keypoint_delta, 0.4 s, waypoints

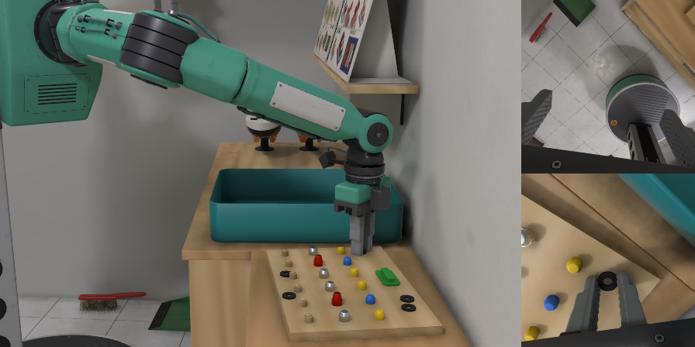R 178 405 1076, 0 100 0, 66 0 75, 19. L -298 -7 2097, 0 100 0, 55 0 -84, 110. Base. Camera 431, 0 24 97, 100 0 0

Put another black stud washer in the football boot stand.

R485454509511500515487500487 L500500500501500500501500500 B500500500
